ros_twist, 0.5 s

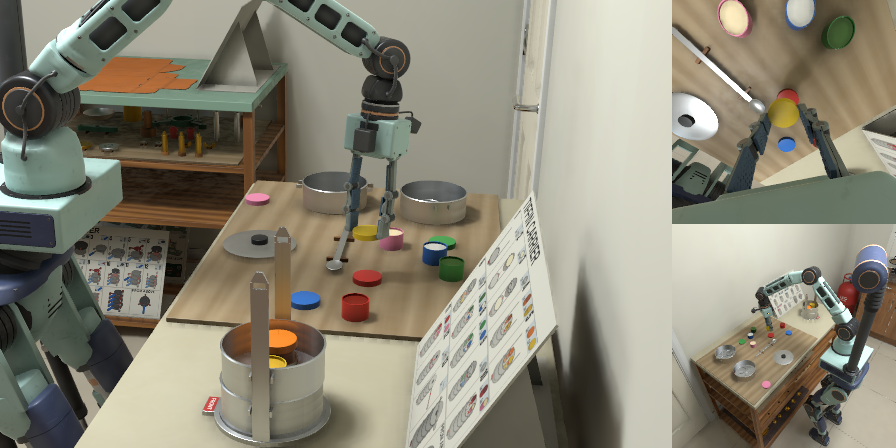R 572 76 963, -6 -12 -99, 91 -41 0, 50. Base. Camera 748 -1457 1552, -14 92 -36, 99 16 2

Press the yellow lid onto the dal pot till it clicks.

twist: {linear: {x: -0.103, y: -0.214, z: 0.026}, angular: {x: 0.00, y: -0.01, z: 0.21}}
gripper: {position: 0.040}
cmd_vel: {linear: {x: 0.000, y: 0.000}, angular: {z: 0.000}}
